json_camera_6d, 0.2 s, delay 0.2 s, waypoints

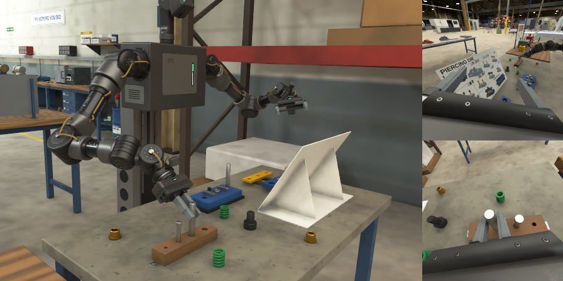R -50 204 1004, 62 72 -33, -59 15 -79, 18. L 353 -133 1577, -12 35 -93, -97 15 18, 110. Camera 506, 4 -98 -21
{"right": {"position": [-0.050, 0.204, 1.004], "rotation": [0.519, -0.683, -0.514, -0.592, 0.147, -0.793], "gripper": 0.018}, "left": {"position": [0.353, -0.133, 1.577], "rotation": [-0.204, -0.924, -0.322, -0.971, 0.150, 0.184], "gripper": 0.110}}

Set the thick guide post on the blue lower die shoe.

{"right": {"position": [-0.049, 0.182, 0.999], "rotation": [0.527, -0.683, -0.506, -0.584, 0.141, -0.799], "gripper": 0.008}, "left": {"position": [0.353, -0.134, 1.576], "rotation": [-0.203, -0.924, -0.324, -0.972, 0.152, 0.177], "gripper": 0.110}}
